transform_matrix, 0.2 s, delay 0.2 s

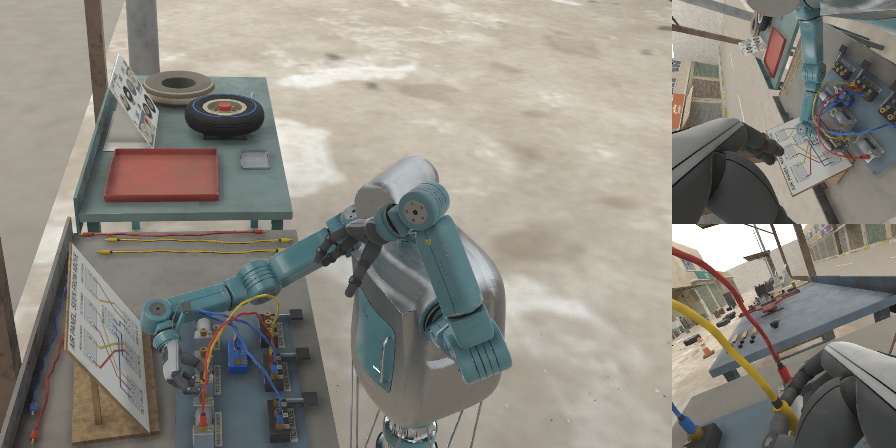R 552 -16 934, -69 56 -45, 64 76 -3, 2, tips 18 34 106, 19 57 108, 6 45 62. L 388 277 1392, 58 5 -81, 0 100 6, 96, tips 15 12 123, 21 -106 124, 4 -106 125. Base. Camera 895 1330 2153, -37 -79 -49, -92 39 7
right matrix: -0.327 0.644 -0.692 0.552 0.316 0.764 0.562 -0.016 0.890 -0.035 -0.454 0.934; gripper: 0.002; thumb: 0.018 0.034 0.106; index: 0.019 0.057 0.108; middle: 0.006 0.045 0.062
left matrix: -0.812 0.002 0.583 0.388 0.038 0.998 0.050 0.277 -0.582 0.063 -0.811 1.392; gripper: 0.096; thumb: 0.015 0.012 0.123; index: 0.021 -0.106 0.124; middle: 0.004 -0.106 0.125
base: 0.000 0.000 0.000

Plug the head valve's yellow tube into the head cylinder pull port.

right matrix: -0.315 0.643 -0.698 0.551 0.337 0.763 0.551 -0.015 0.887 -0.062 -0.457 0.926; gripper: 0.000; thumb: 0.018 0.039 0.104; index: 0.020 0.049 0.103; middle: 0.007 0.045 0.062
left matrix: -0.812 0.002 0.583 0.388 0.038 0.998 0.050 0.276 -0.582 0.063 -0.811 1.392
